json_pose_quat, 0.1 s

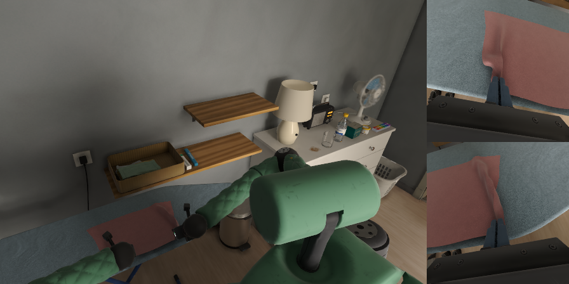R 628 24 4, 61 2 -79, 2 -100 -1, 2. L 630 296 7, 61 2 -79, 2 -100 -1, 2. Base. Camera -119 344 975, 72 -45 -53, -50 -86 4
{"right": {"position": [0.628, 0.024, 0.004], "rotation": [0.007, -0.946, -0.006, -0.325], "gripper": 0.002}, "left": {"position": [0.630, 0.296, 0.007], "rotation": [0.006, -0.946, -0.008, -0.325], "gripper": 0.002}, "base": [0.000, 0.000, 0.000]}

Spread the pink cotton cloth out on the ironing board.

{"right": {"gripper": 0.001}, "left": {"position": [0.631, 0.295, 0.016], "rotation": [0.041, -0.945, 0.004, -0.323], "gripper": 0.000}}
